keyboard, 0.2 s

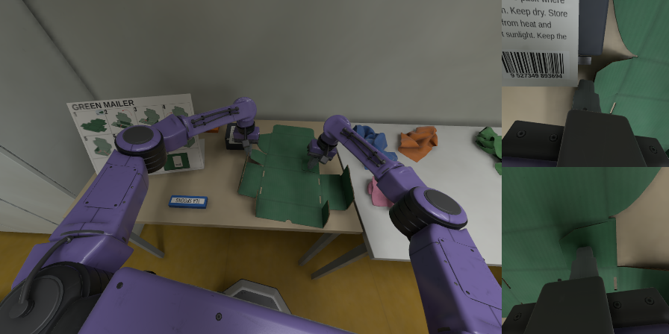R 255 597 486, -17 99 3, 97 17 -16, 0. L -8 567 532, 7 100 -1, 98 -8 -17, 0. Base. Head 13 52. Camera 618, 0 78 62, 100 0 0

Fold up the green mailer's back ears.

L> d32 r13 s6 l3
